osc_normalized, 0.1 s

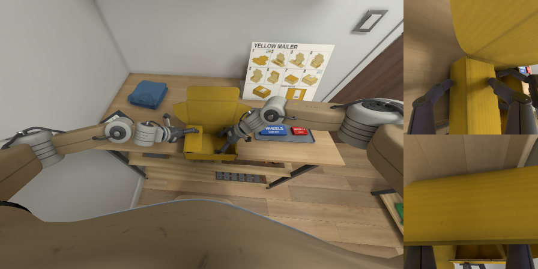R 413 -47 18, 5 49 -87, -99 12 1, 68, tips 0 -42 146, 0 42 146. L 426 93 60, 49 -51 -70, 4 -80 60, 67, tips 0 42 147, 0 -42 147. Base. Head 5 57. Camera 86 6 600, 54 5 -84, 8 -100 0

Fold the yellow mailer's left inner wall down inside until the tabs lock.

[0.000, 0.000, 0.000, 0.000, 0.000, 0.000, -0.18, 0.000, 0.000, 0.000, 0.000, 0.000, 0.000, 0.000, 0.000, 0.000, 0.000, 0.000, 0.000, -0.05, 0.000, 0.000, 0.000, 0.000, 0.000, 0.000, 0.000, 0.000, 0.000, 0.000, 0.000]
